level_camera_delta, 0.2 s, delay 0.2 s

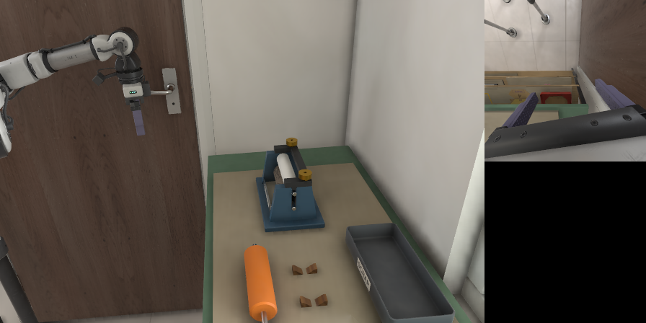R -312 408 1010, 0 100 0, -28 0 96, 110. Base. Camera 583, -2 48 88, 100 5 0

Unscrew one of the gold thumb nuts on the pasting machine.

R501500499500500500500 B528450500
